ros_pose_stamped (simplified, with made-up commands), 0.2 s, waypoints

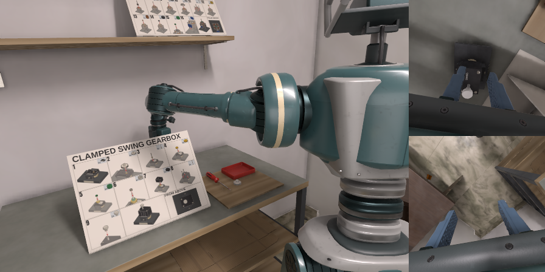R 392 -230 178, -1 0 -100, -2 100 0, 70. L 457 604 140, 1 1 -100, -71 -71 -1, 38. Base. Camera -549 346 530, 95 6 -30, 5 -100 -6
right_pose: {position: {x: 0.3916, y: -0.2300, z: 0.1782}, orientation: {x: 0.008, y: -1.000, z: -0.002, w: 0.003}}
right_gripper: {position: 0.0700}
left_pose: {position: {x: 0.4566, y: 0.6042, z: 0.1399}, orientation: {x: -0.924, y: 0.383, z: -0.002, w: 0.005}}
left_gripper: {position: 0.0381}
base: {forward: 0.0000, left: 0.0000, turn_left: 0.000}

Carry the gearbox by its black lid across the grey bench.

right_pose: {position: {x: 0.3915, y: -0.2299, z: 0.1783}, orientation: {x: 0.008, y: -1.000, z: -0.002, w: 0.003}}
left_pose: {position: {x: 0.4437, y: 0.6234, z: 0.1414}, orientation: {x: -0.926, y: 0.379, z: -0.001, w: 0.005}}
left_gripper: {position: 0.0736}
base: {forward: -0.0005, left: 0.0003, turn_left: 0.000}
